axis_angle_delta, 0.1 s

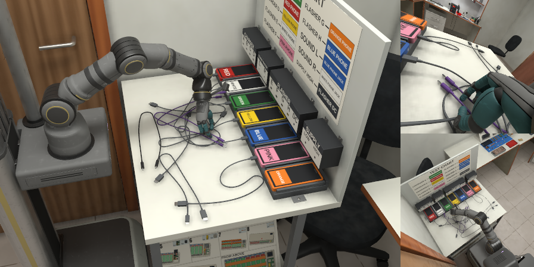R 521 -14 813, 26 -19 -95, -58 -82 0, 9, tips 14 22 91, 17 49 105, 6 37 62. Base. Camera 253 -1092 1760, 16 74 -65, 97 -22 -1

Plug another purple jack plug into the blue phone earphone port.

position: 1.1 -0.5 0.1; rotation: -0.23 -0.30 0.93 0.1; thumb: 0.0 0.1 0.0; middle: 0.0 0.0 0.0
base: 0.0 0.0 0.0
